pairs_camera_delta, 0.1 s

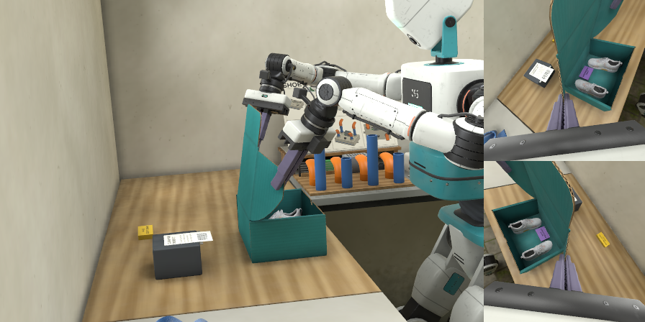R 31 -33 1841, -29 95 -15, -86 -18 48, 2. L 85 51 1505, -43 77 48, 71 -5 70, 2. Base. Camera 568, -7 -98 -20

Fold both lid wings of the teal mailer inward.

R: position x=+6 y=+1 z=-5 rotation rx=-0.8 ry=+9.6 rz=+1.2 grip=-2 | L: position x=+7 y=-2 z=+10 rotation rx=+1.0 ry=-8.6 rz=-2.5 grip=-2 | base forward=+0 left=+0 turn_left=+0.0
